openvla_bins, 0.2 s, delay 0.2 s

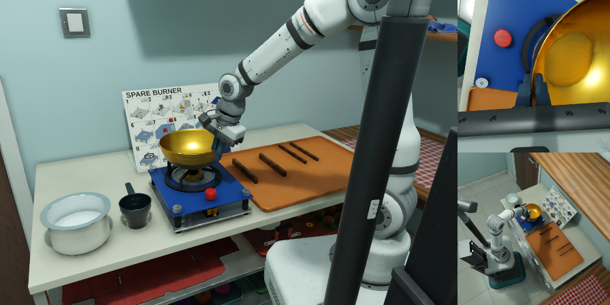R -36 9 957, -25 79 56, -75 -52 41, 5. Base. Camera 585, 3 -91 -42

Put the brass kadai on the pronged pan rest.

128 135 132 128 128 128 1 128 128 128
